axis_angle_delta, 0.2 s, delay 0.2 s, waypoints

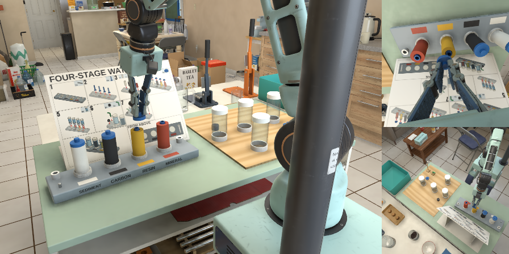R 515 156 184, 26 5 -96, -22 97 -1, 12. Base. Camera -299 415 483, 81 -43 -39, -47 -88 -2

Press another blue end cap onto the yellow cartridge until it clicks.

position: -0.5 1.2 -1.2; rotation: 0.20 -0.07 0.98 1.4; gripper: 0.1
base: 0.0 0.0 0.0
